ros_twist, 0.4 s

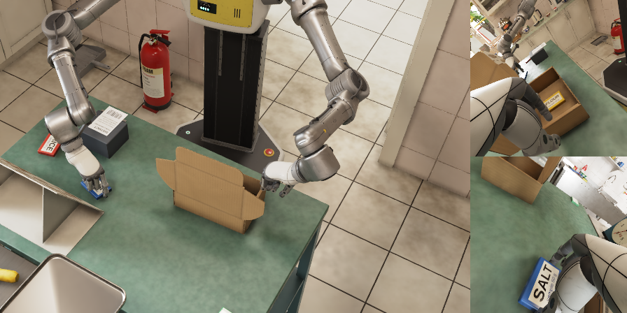R 732 -212 836, 0 0 -100, 50 87 0, 54, tips 11 3 134, 17 98 136, 7 47 76, -11 43 68. L 678 338 965, -2 -4 -100, 16 99 -4, 14, tips 15 -29 134, 17 -71 135, 7 -47 81, -11 -44 71. Base. Camera 1778 466 2362, -64 -15 -75, -28 96 5

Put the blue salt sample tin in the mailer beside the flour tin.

right_twist: {linear: {x: -0.008, y: 0.009, z: 0.085}, angular: {x: 0.00, y: 0.00, z: -0.04}}
right_gripper: {position: 0.039}
right_thumb: {thumb_x: 0.000, thumb_y: 0.000, thumb_z: 0.000}
right_index: {index_x: 0.000, index_y: 0.000, index_z: 0.000}
right_middle: {middle_x: 0.000, middle_y: 0.000, middle_z: -0.011}
right_ring: {ring_x: 0.000, ring_y: 0.001, ring_z: -0.012}
left_twist: {linear: {x: 0.000, y: 0.000, z: 0.000}, angular: {x: 0.00, y: 0.00, z: 0.00}}
left_gripper: {position: 0.014}
left_thumb: {thumb_x: 0.000, thumb_y: 0.000, thumb_z: 0.000}
left_index: {index_x: 0.000, index_y: 0.000, index_z: 0.000}
left_middle: {middle_x: 0.000, middle_y: 0.000, middle_z: 0.000}
left_ring: {ring_x: 0.000, ring_y: 0.000, ring_z: 0.000}
cmd_vel: {linear: {x: 0.000, y: 0.000}, angular: {z: 0.000}}
